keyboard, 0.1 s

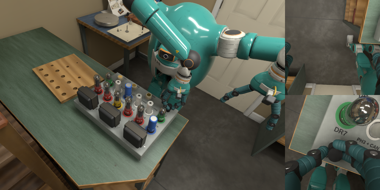R 187 556 464, -10 99 -12, -98 -7 19, 12, tips 0 -15 145, 12 8 145, -12 20 148. L 376 378 318, 0 100 0, -79 0 61, 126, tips 0 75 145, 12 -74 147, -12 -74 147. Base. Camera 650, 8 73 68, 99 -11 0

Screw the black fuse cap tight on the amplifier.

R> r1 z5 thumb 0 -2 0 index 0 1 0 middle 0 2 0
